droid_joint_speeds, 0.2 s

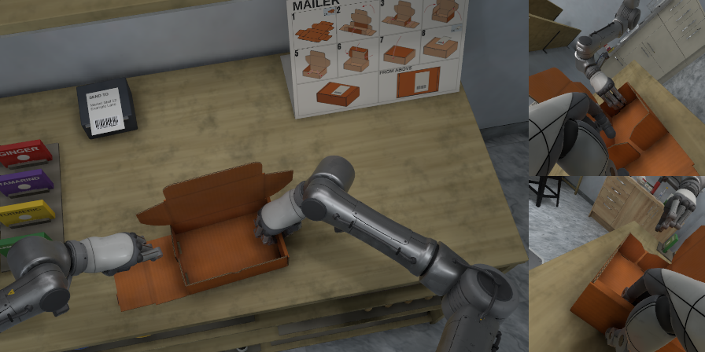R joints 36 47 -42 102 87 -70 -50, 569 -181 28, 0 0 -100, -9 100 0, 4, tips 18 44 131, 23 63 133, 6 64 134, -11 64 132. L joints 51 63 -68 120 92 -30 -33, 545 114 105, 11 -26 -96, -8 96 -27, 27, tips 15 -20 122, 17 -81 123, 7 -47 80, -10 -43 71. Torso joints 755. Base. Camera 162 -68 1298, 40 -8 -91, -20 -98 0

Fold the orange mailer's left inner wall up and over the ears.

[0.00, 0.00, 0.00, 0.00, 0.00, 0.00, 0.00, 1.00, 0.000, 0.000, 0.000, 0.000, 0.000, 0.000, 0.000, 0.000, 0.000, 0.000, 0.000, 0.000, -0.19, 0.10, 0.37, -0.23, 1.12, -0.26, -0.88, 0.74, 0.000, 0.000, 0.000, 0.000, 0.000, 0.000, 0.000, 0.000, 0.000, 0.000, 0.000, 0.000, 0.001, 0.000, 0.000, 0.00]
